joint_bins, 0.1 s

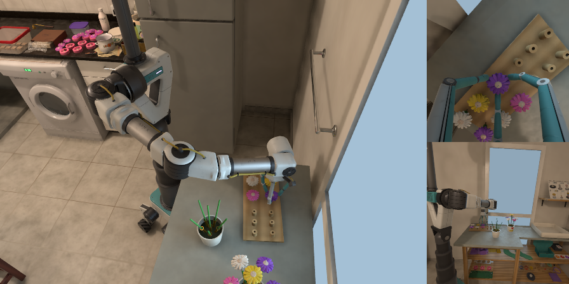R joints 81 5 -95 54 -95 80 1, 607 84 51, 0 0 -100, -66 -75 0, 50, tips 0 -31 199, 28 16 199, -27 15 199. Torso joints 447. Base. Camera 907 -568 1127, -47 50 -73, 76 65 -5

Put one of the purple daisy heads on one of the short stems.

130 129 129 130 129 130 129 51 128 128 128 128 128 128 128 128 128 128 128 128 128
